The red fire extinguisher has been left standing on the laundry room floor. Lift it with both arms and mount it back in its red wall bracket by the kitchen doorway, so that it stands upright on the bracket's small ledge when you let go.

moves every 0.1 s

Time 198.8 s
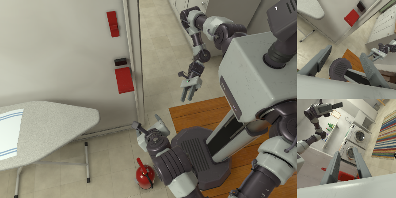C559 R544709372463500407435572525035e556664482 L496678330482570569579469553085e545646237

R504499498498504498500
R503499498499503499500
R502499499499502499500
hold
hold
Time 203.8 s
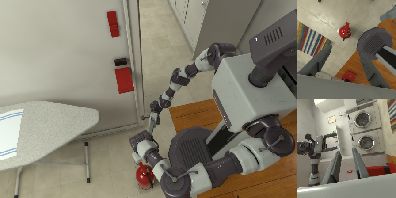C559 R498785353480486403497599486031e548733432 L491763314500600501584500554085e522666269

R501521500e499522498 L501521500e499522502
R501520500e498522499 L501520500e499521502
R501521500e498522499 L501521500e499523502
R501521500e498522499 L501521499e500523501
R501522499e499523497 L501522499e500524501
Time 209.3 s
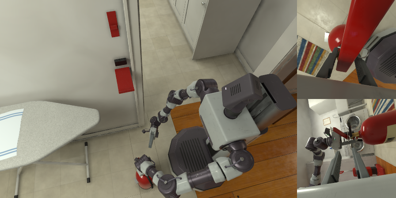C559 R498849353480486403497599486031e547798434 L491858312500600500584500554047e524751277

L502499500500500500490
L501499500500500500490
L501499500500500500490
hold
hold
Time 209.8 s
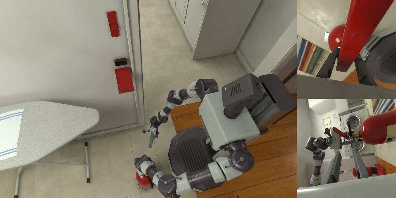C559 R498849353480486403497599486031e547799434 L491858312500600500584500554047e524751276

hold
hold
hold
L502499500500504500500
L502499499500509500500
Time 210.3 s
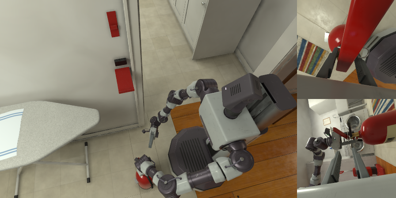C559 R498849353480486403497599486031e547798434 L491858312500600500585500553047e524750276

L502499499500519500500
L501499498500528500500
L500499498500531500500
L500499498500531500500
L501499498500531500500
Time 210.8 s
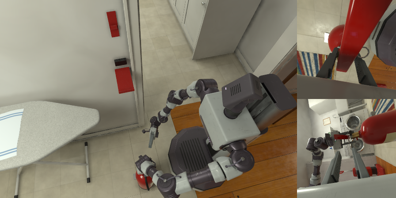C559 R498849353480486403497599486031e547799434 L491858311500600500600500510047e523747277

L501499498500531500500
L500499498500528500500
L500499499500524500500
L500499499500519501500
L501499500500513501500
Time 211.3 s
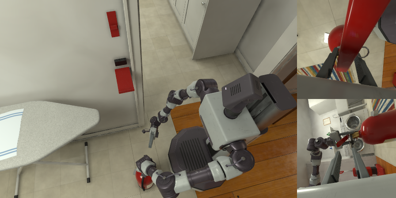C559 R498849353480486403497599486031e547799434 L491858311500600500596500471047e521744278

hold
hold
hold
L501499500500499500525
L501499500500495500500
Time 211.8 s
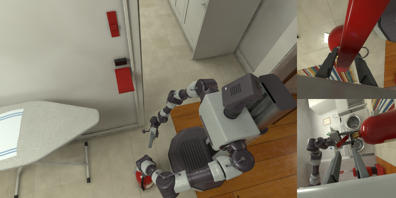C559 R498849353480486403497599486031e547798434 L491858311501600500595499470052e521744278

L500499499500491501500
L500498499500491501500
L501489500500494500500
L501477501
L500461500
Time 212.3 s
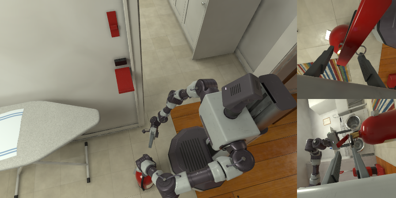C559 R498849353480486403497599486031e547799434 L491852311500600500598500480072e521742276

L501452500500499500500
L504458499500490501500
L508471500500481501500
L513485499500475502500
R500500499 L516493499501474504500
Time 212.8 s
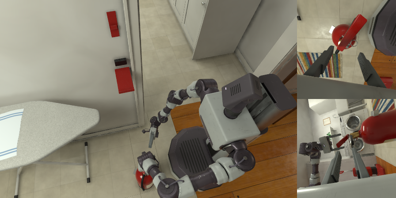C559 R498849353480486403497599486031e547799434 L495837311497600500600503506072e522731269

L518500499502474507500
R500501499 L517505499503475508500
L516508500503476510500
R501501499 L513509500504476511485
L511510500505477513500
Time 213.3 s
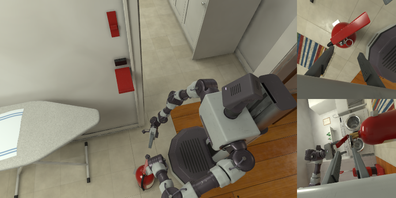C559 R498850353480486403497599486031e547799432 L502839311483598500588515544070e526738261

R501501499 L509510500506479515500
L507511500507480516500
L505511500508481517500e516526487
R500500500 L504511500509482518500e520528485
R500501499 L503510501509484518500e522527482
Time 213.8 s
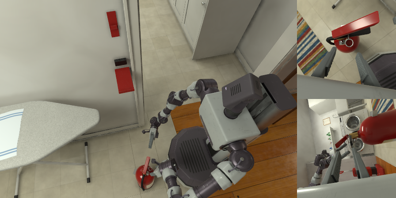C559 R498851353480486403497599486031e547799432 L505846311453588501558530576057e534750254

L502508500509487516500
L501505500507491513500
L500504500506493512500
R501500500500499500500 L500503502506494511500
L499502500506494510500e487501519
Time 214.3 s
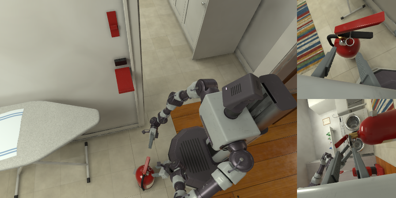C559 R498851352480486403497599486031e547800430 L505849312435576502538530587057e538755252

L498502502506496509500e504521511
L498502500505496509500e522539502
L499502498505496510500e525542504
L498502498506495512500e522541513
R500500500 L497504501509493517500e529549518
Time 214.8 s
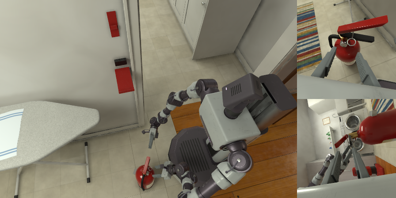C559 R498851352480486403497599486031e547800430 L505850311424565503526526593057e545770256

L497504502512492521500e546555514
L498504500513492523500e560554508
R501499499 L498502498513493524500e562547508
L499502498513494525500e557540514
R500500500 L500502500513496524500e549533521
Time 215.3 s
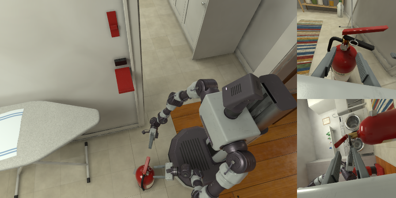C559 R498852352480486403497599486031e547800430 L504853311405531502506511599057e570794262

L501502501512498521500e541527526
L501502501510499517500e532521526
L501505500506499511500
L501506501
L501503500e507504505
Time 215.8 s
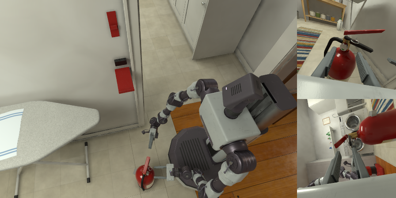C559 R498852352480486403497599486031e547800429 L504855311401511503503500600057e584803273

L501501500
hold
hold
hold
hold
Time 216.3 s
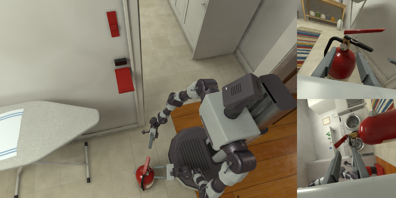C559 R498852352480486403497599486031e547800429 L504855311401511502503500600057e585803273

L499500500
hold
hold
hold
R500501492501501501500 L494502500500502500495
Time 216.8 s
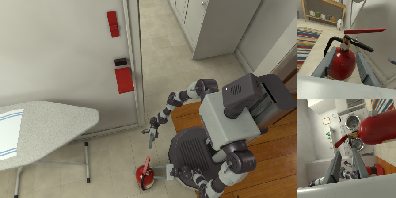C559 R498852352480486403497599486031e547800430 L503855311401511503503500600057e585803274

R499502482 L487506500500504501500e500500501
R498503470500501501500 L478509499500505501500e500501503
R497503463500502501500 L474512500500506500500e496501505
R496501463 L473509501500506500500e489499507
R494499468501502500500 L476506503500504500500
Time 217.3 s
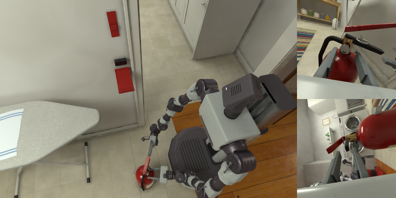C559 R496853337478486403495599487031e546802420 L492860311401510512512500599052e583804276

R494498475 L480502504
R496497479 L483501503
R496496481 L485501502
R496496483 L487501502
R497497487 L489500502
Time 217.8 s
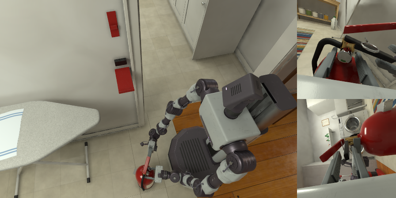C559 R494852326477487404496599487031e544802413 L483861312401510512512500599052e578804281

R498498492 L493500501
R499499496
hold
hold
L500499500
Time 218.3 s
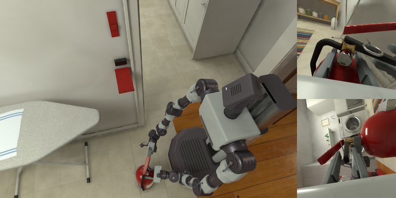C559 R494852325477487404496599487031e544802411 L482861312401510512512500599052e577804282

hold
R501499500 L500497500
R501499500499499500500 L501495499501500499500
R502499500499499500469 L501495498501500499460
R501499499 L501497499500500500460
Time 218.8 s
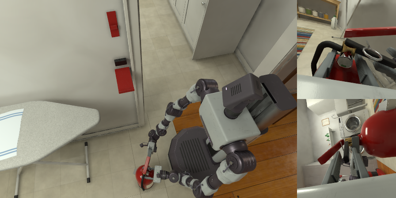C559 R494852325478486403496599487029e544802410 L482860312401511512512499599050e577803279

L501498501500500500460
L501498501500500500460
L501498501500500500460
hold
hold
